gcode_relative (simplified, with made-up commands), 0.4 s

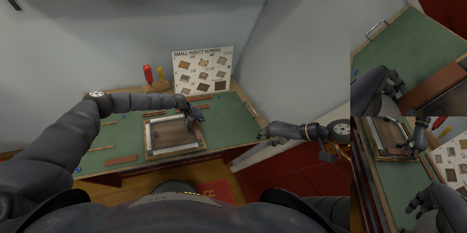R 334 -407 957, 0 0 -100, 62 78 0, 14, tips 15 26 124, 16 68 125, 6 43 74, -10 40 66, -21 39 60. L 488 -116 856, -2 3 -100, -18 98 4, 15, tips 17 -26 107, 17 -67 108, 6 -45 63, -10 -43 56, -22 -42 51. Base. Head 0 55. Camera 122 0 1456, 57 0 -82, 0 -100 0

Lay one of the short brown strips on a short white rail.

T1 G91 G1 X0.0 Y0.0 Z0.0 A0.0 B0.0 C0.0 S14.6
T2 G91 G1 X-0.9 Y0.2 Z-1.2 A0.0 B0.8 C0.0 S0.0
